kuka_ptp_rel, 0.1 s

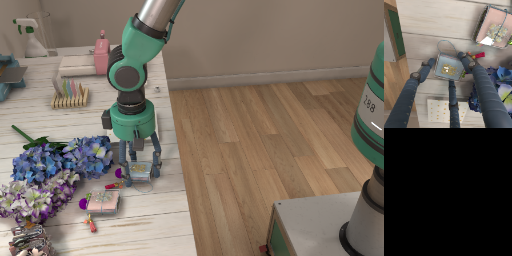R joints 0 38 32 79 0 31 41, 772 -1 763, 0 0 -100, 66 75 0, 72. Torso joints 156. Camera 732 688 1392, -11 -80 -59, -99 14 0

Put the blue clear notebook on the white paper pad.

PTP_REL {A1 0.05, A2 -1.25, A3 0.05, A4 0.94, A5 0.00, A6 0.20, A7 -0.05}
GRIP(69.8)
